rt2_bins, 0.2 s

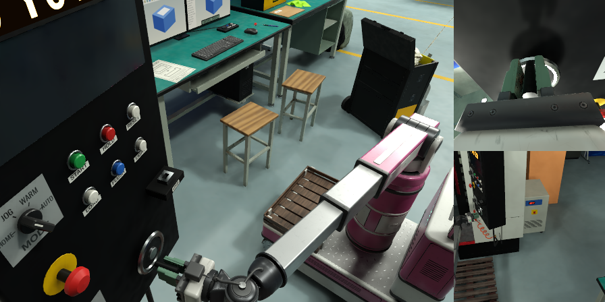R 233 1036 1003, 96 29 0, -29 96 -1, 19. Camera -130 1266 1693, 48 -60 -64, -78 -63 0

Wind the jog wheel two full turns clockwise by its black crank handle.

0 127 134 127 128 128 128 208
